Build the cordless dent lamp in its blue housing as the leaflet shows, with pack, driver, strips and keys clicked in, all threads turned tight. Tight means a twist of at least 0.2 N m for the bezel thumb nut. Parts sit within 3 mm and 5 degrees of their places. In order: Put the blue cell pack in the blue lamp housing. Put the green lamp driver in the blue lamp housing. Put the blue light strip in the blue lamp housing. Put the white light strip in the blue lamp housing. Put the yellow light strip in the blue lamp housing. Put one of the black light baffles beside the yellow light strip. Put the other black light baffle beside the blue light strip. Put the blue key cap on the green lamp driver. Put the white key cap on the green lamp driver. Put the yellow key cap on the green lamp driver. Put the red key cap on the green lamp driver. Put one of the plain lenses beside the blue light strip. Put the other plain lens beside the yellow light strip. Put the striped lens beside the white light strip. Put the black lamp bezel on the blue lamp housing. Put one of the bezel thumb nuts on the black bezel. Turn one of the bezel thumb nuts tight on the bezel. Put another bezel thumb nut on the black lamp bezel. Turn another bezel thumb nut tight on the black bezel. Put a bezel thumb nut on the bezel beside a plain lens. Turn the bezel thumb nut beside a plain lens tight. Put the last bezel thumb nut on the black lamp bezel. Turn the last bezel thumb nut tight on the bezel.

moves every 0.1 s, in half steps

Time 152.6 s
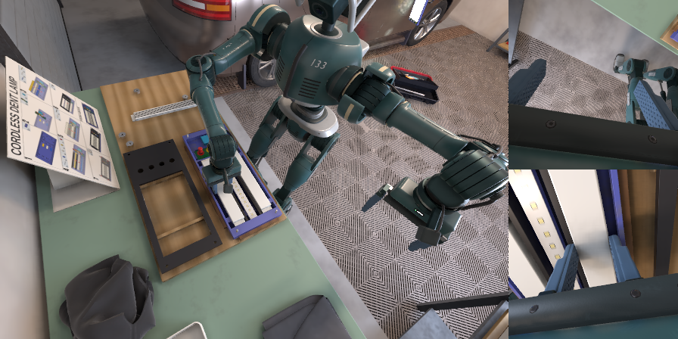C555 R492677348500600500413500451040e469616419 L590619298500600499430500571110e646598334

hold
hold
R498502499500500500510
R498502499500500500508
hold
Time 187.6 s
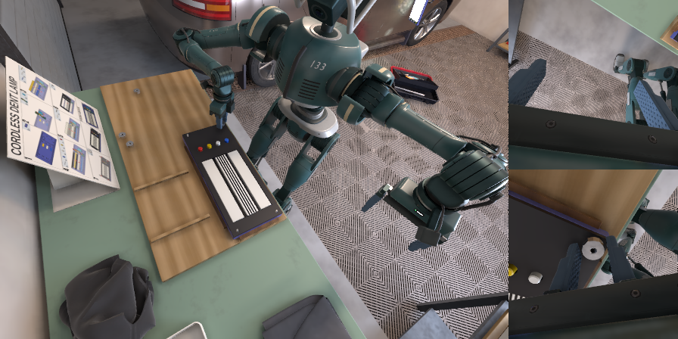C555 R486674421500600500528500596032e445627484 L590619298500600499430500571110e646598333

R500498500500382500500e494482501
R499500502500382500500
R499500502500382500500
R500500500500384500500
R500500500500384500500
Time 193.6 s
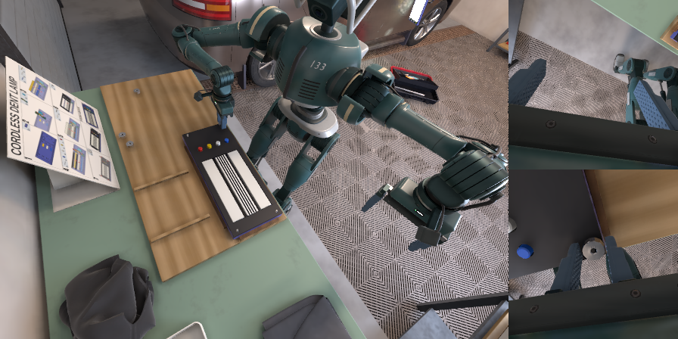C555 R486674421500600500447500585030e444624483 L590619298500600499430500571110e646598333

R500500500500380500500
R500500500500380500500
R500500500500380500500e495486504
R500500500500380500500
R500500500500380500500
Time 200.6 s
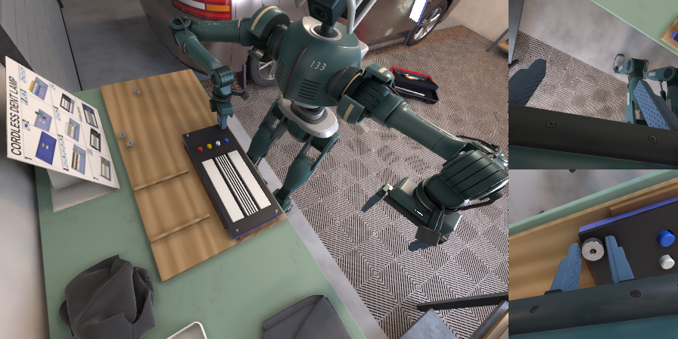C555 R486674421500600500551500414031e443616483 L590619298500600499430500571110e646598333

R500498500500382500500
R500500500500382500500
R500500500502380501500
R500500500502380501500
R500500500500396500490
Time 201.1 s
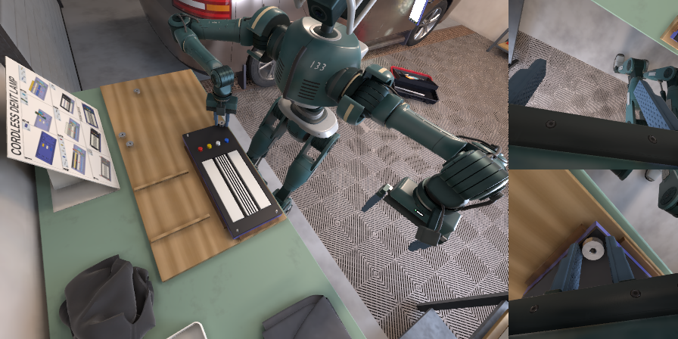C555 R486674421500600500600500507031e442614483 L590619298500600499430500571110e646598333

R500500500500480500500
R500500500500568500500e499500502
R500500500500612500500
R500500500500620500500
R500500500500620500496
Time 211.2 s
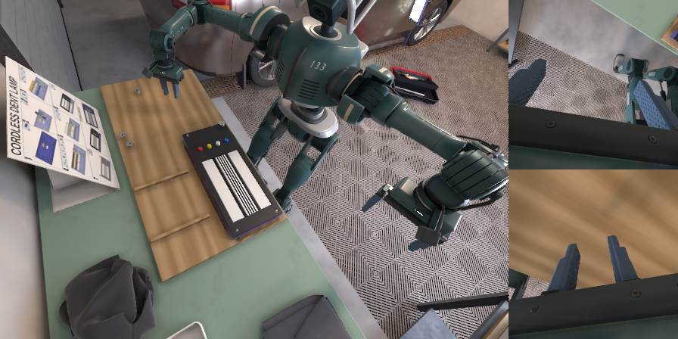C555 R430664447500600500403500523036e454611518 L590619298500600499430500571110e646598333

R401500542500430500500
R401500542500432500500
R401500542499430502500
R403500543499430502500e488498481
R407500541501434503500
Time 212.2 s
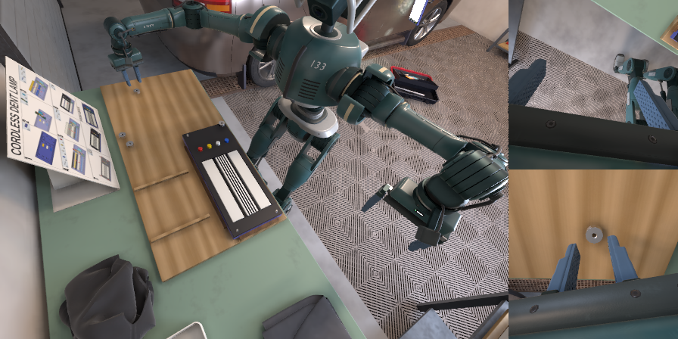C555 R389670466500600500428500430036e449614509 L590619298500600499430500571110e646598333

R500524500
hold
R501502498
hold
hold
hold
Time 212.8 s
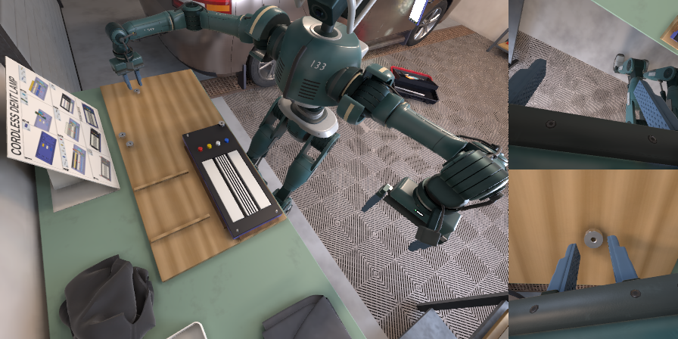C555 R388674466500600500429500430036e449614509 L590619298500600499430500571110e646598333

R500512500
R499526502
R497532501
R498528499
R500520500
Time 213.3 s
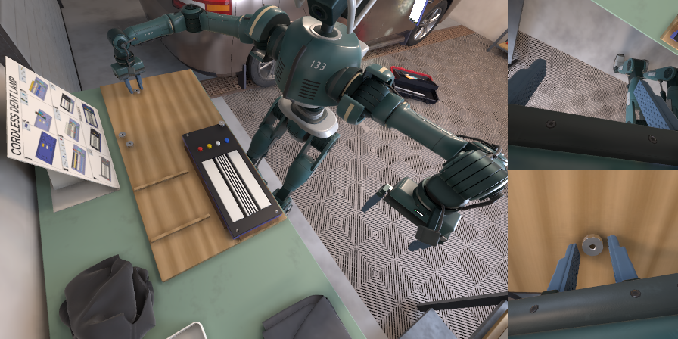C555 R388680466500600500429500430036e449616508 L590619298500600499430500571110e646598333

R502512501
hold
hold
R500498500499500502464
hold
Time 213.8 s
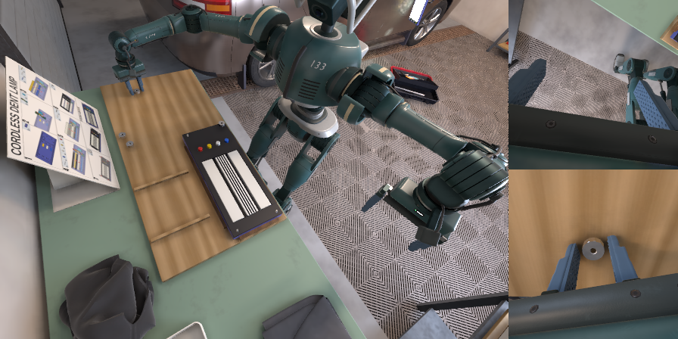C555 R388681466500600500429500430034e450616509 L590619298500600499430500571110e646598333

hold
hold
hold
hold
R500486500
R500468500
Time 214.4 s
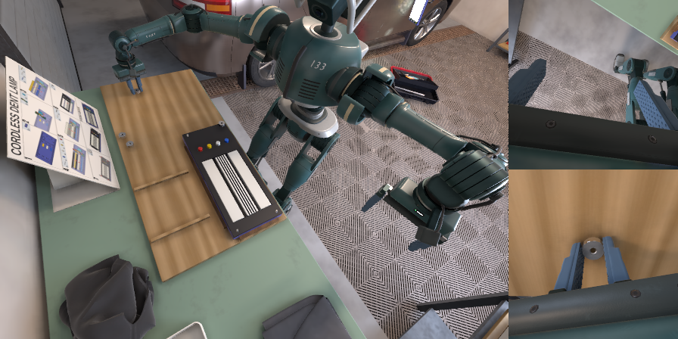C555 R388680466500600500429500430025e450616509 L590619298500600499430500571110e646598333

R500450500
R500440500
R501434498501498498500
R506436494501494498500
R520450482500480500500
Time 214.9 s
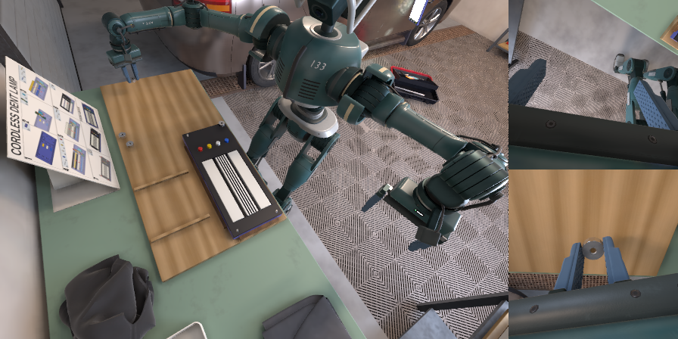C555 R389664466500600500430500428025e449612510 L590619298500600499430500571110e646598333

R536466468500466500500
R554484451500448500500
R568496436500434500500
R575500431501428498500
R579500429501426498500
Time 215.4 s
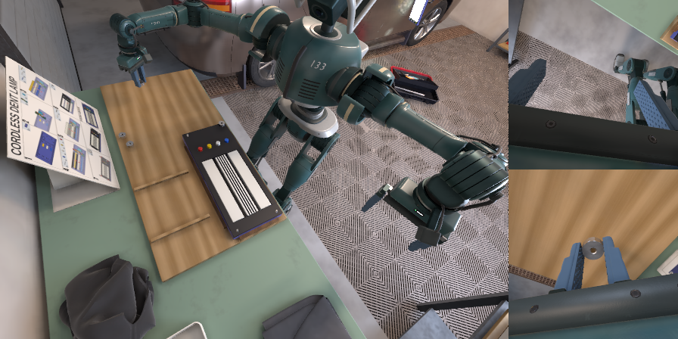C555 R404660452499600500474500404025e450612510 L590619298500600499430500571110e646598333

R579500429498426499500e492496483
R579500429498424499500e490500478
R577500428500424500500e488506469
R577502428501424498500
R577500428501426498500
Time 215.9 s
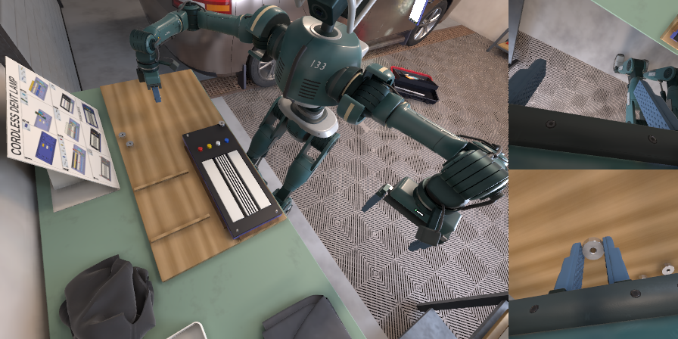C555 R423660434499600500537500407025e447613503 L590619298500600499430500571110e646598333

R579500429501426498500
R579500429500426500500
R577500428498426499500
R575500431498428499500
R570500435500432500500
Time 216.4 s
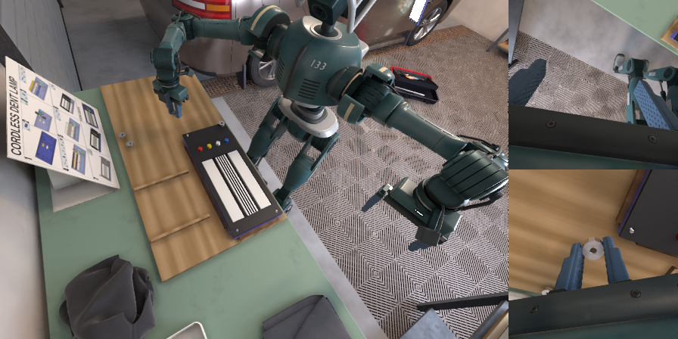C555 R445660412500600500591500459025e443616487 L590619298500600499430500571110e646598334

R558508449500446500500
R541516464498462499500
R521526480498478499500
R507530493
R501522498
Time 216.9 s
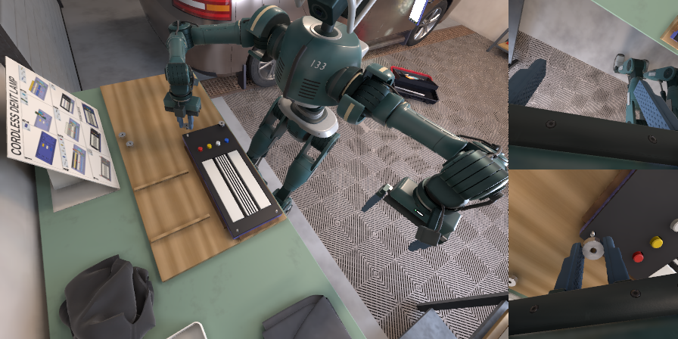C555 R455665404500600500599500489025e443619477 L590619298500600499430500571110e646598333

R500508500500500500500
R500502500
hold
hold
R498506499
R497514498
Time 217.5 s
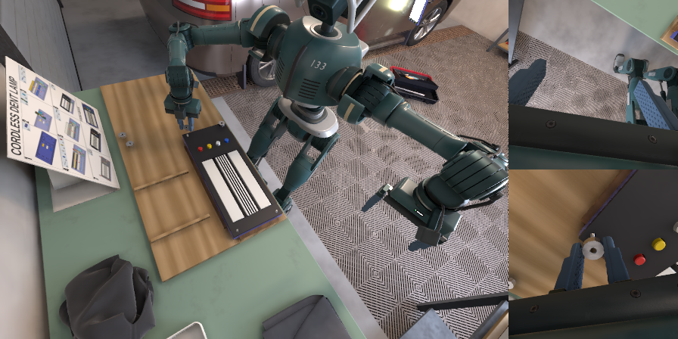C555 R455666404500600500599500489025e443619477 L590619298500600499430500571110e646598334

R498520499
R500524500
R500522500
R498516499e499498502
R500510500
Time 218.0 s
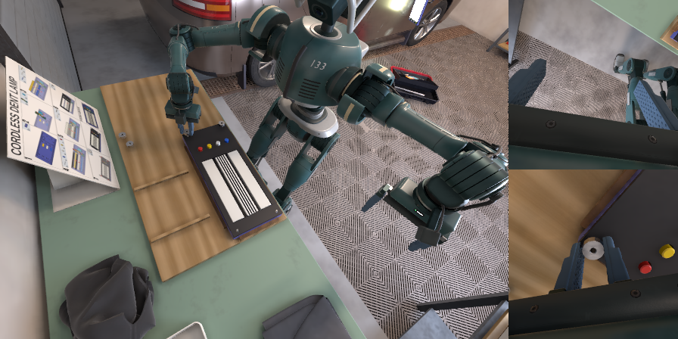C555 R455672403500600500599500489025e443621478 L590619298500600499430500571110e646598333

R500504500
R500506500
R500508500500508500500
R500506500500548500500
R500504500500592500500
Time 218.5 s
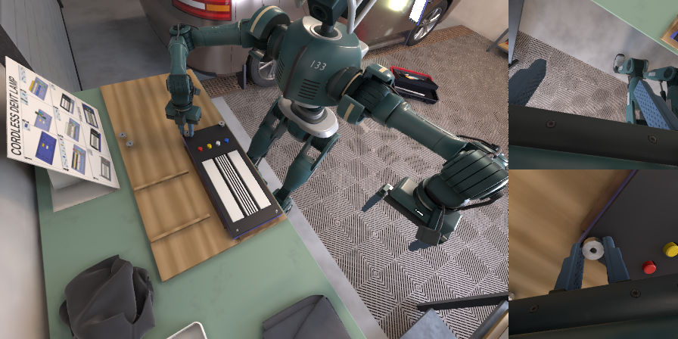C555 R454673403500600500597500475025e443621478 L590619298500600499430500571110e646598333

R500504500500614500500
R500504500500620500500
R500504500500620500500
R500504500500618500500
R500504500500618500500
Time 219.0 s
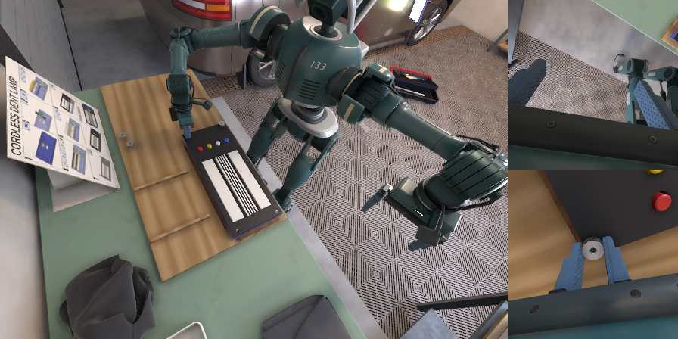C555 R454673403500600499524499403025e444624478 L590619298500600499430500571110e646598333

R500504500501620498500
R500504500501620498500
R500504500500618500500
R500504500500618500500
R500504500500620500500
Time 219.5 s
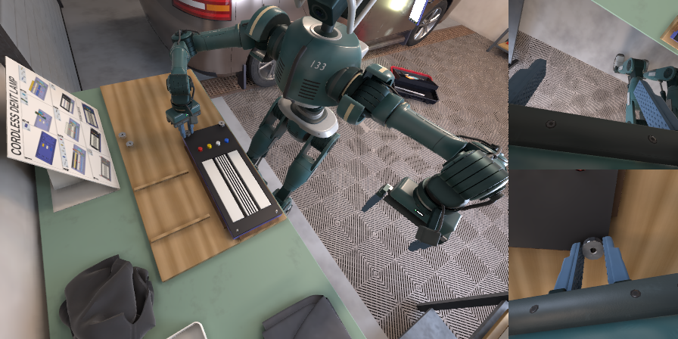C555 R454673403500600499425500434025e445627478 L590619298500600499430500571110e646598333

R500504500500620500500
R500504500500620500500
R500504500500618500500
R500504500500620500500
R500504500500620500500
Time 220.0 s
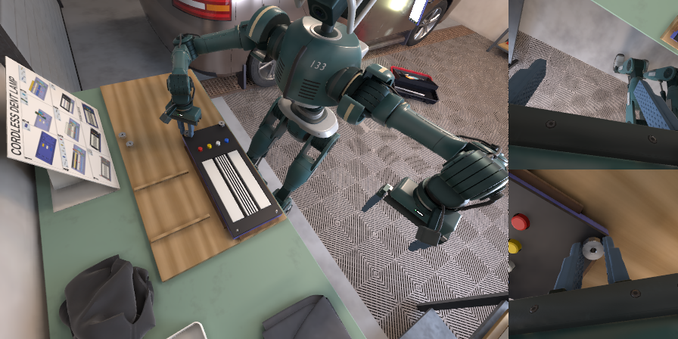C555 R454673403500600499407500538025e446630477 L590619298500600499430500571110e646598333

R500504500500618500500
R500504500501618498500
R500504500501620498500
R500504500500620500500e498496499
R500504500500620500500
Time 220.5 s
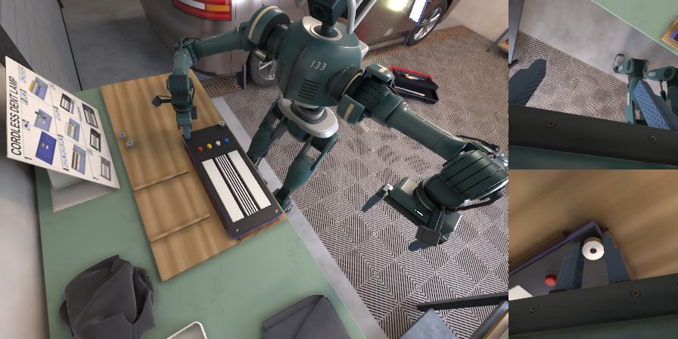C555 R454673403500600500491500600025e447633477 L590619298500600499430500571110e646598333

R500504500500620500500
R500504500500618500500
R500504500500620500500
R500504500500612500500
R500504500500570500500
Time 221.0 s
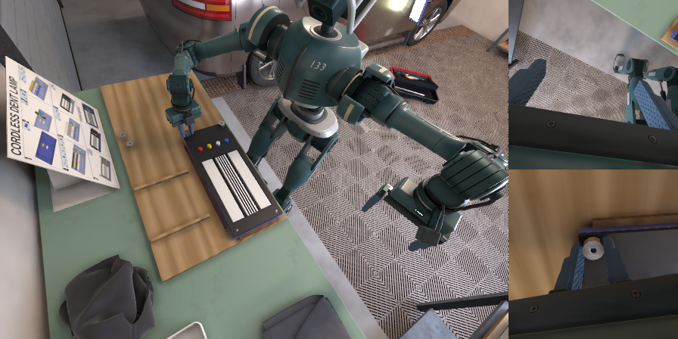C555 R454673403500600500583500555025e448636476 L590619298500600499430500571110e646598333

R500504500500526500500
R500504500500506500500
hold
hold
R500504500500452500510
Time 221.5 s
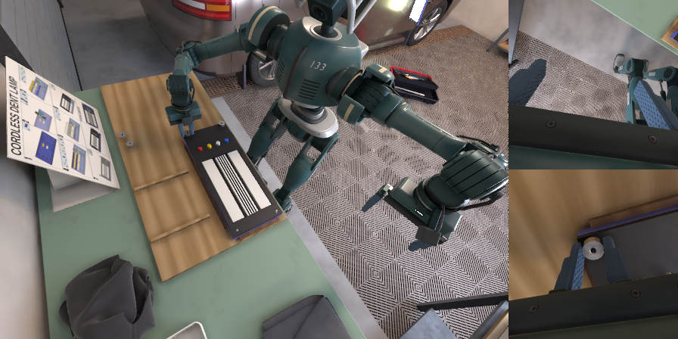C555 R454673403500600500589500545025e448636476 L590619298500600499430500571110e646598333

R500502500500404500506
R500500500500384500500
R500498500500384500500
R500498500498384499500
R500500500500382500500
